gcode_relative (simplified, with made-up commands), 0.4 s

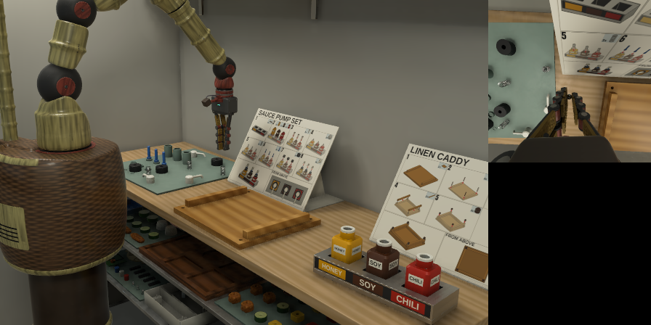R 574 -203 155, 0 1 -100, -21 -98 -1, 9. Base. Camera -1019 -1421 664, 78 56 -28, 58 -82 0

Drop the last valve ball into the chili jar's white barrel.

G91 G1 X-48.5 Y-83.4 Z6.8 A0.1 B0.0 C0.0 S6.7
